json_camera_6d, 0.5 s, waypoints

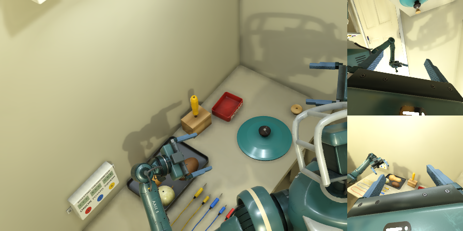R 418 -97 1381, -94 -8 33, 19 -92 33, 110. L 88 120 1494, 89 -28 36, -39 -88 27, 110. Base. Camera 1552, -11 -61 -78
{"right": {"position": [0.418, -0.097, 1.381], "rotation": [-0.280, -0.378, -0.882, 0.193, -0.922, 0.334], "gripper": 0.110}, "left": {"position": [0.088, 0.120, 1.494], "rotation": [-0.240, 0.383, 0.892, -0.386, -0.881, 0.274], "gripper": 0.110}, "base": [0.000, 0.000, 0.000]}

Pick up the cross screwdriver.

{"right": {"position": [0.419, -0.096, 1.380], "rotation": [-0.279, -0.378, -0.883, 0.193, -0.923, 0.334], "gripper": 0.110}, "left": {"position": [0.088, 0.120, 1.493], "rotation": [-0.241, 0.382, 0.892, -0.386, -0.881, 0.273], "gripper": 0.110}, "base": [0.027, 0.031, -0.066]}
